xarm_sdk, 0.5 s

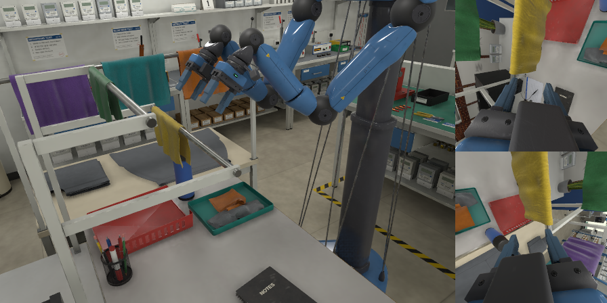R 606 -222 516, 66 1 -75, 75 0 66, 57. L 602 -39 518, 66 1 -75, -75 -1 -66, 56. Base. Camera 1033 823 834, -43 -78 -45, -86 50 -5
right.set_servo_cartesian([605.7, -222.2, 516.4, 139.0, -0.1, 90.4])
right.set_gripper_position(515)
left.set_servo_cartesian([602.2, -38.6, 517.7, -138.6, 0.0, -89.4])
left.set_gripper_position(509)
base.move(0.0, 0.0, 0.0)

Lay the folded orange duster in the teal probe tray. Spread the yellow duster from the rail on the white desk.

right.set_servo_cartesian([640.2, -219.9, 531.4, 142.4, 0.1, 90.4])
right.set_gripper_position(542)
left.set_servo_cartesian([637.2, -33.4, 532.8, -142.0, -0.1, -89.4])
left.set_gripper_position(546)
base.move(-0.1, 0.1, 0.0)
